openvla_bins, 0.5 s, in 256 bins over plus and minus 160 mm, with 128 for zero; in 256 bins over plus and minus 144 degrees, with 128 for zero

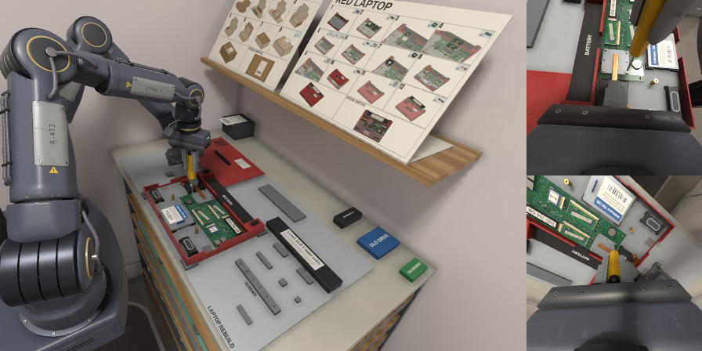R -218 -29 870, -9 83 56, -96 -23 18, 16. L -231 19 962, 35 94 -7, -81 26 -53, 0. Base. Camera 620, 10 -83 -55

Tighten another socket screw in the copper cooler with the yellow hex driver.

129 127 128 133 82 97 0 128 128 128 128 128 128 0 128 128 128
